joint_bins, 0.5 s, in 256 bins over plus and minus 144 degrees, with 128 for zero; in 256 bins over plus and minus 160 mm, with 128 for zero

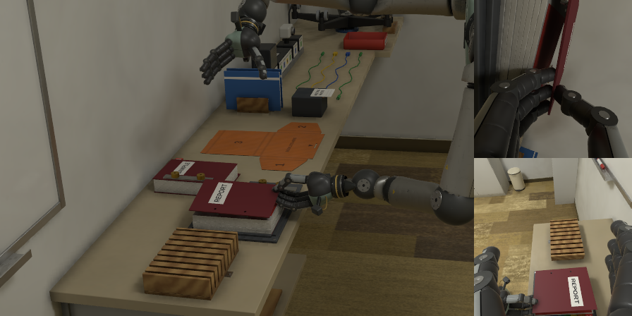R joints 86 16 -68 55 -63 32 137, 689 78 410, 1 88 -48, 100 -1 -1, 126, tips 0 -75 145, 23 74 147, 0 74 147, -23 74 147. L joints 10 16 -64 88 55 -17 -148, 593 56 82, 99 -4 -17, 17 22 96, 0, tips 0 8 144, 23 -4 146, 0 -6 146, -23 -8 147. Torso joints 796. Base. Camera 156 1902 956, 26 -89 -38, -96 -26 -6

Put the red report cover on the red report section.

128 128 128 128 128 128 128 255 128 128 128 128 128 128 128 128 128 128 128 128 128 128 127 128 128 128 128 0 128 128 128 128 128 128 128 128 128 128 128 128 128 128 128 128
